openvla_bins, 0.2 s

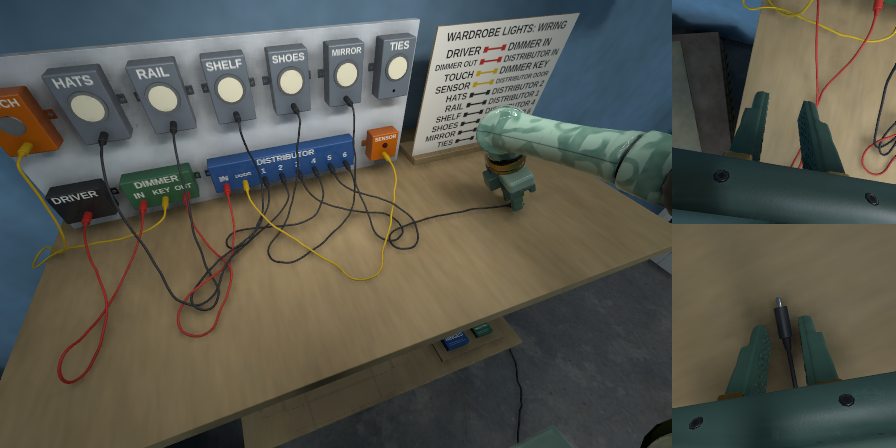R 402 -54 688, 49 56 67, 12 71 -69, 25. L -447 37 340, -19 26 95, 94 -24 25, 27. Base. Head -20 45. Camera 469, 0 -71 -71

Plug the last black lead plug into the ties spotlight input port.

131 130 130 128 128 128 59 128 128 128 128 128 128 61 128 128 128 128 128
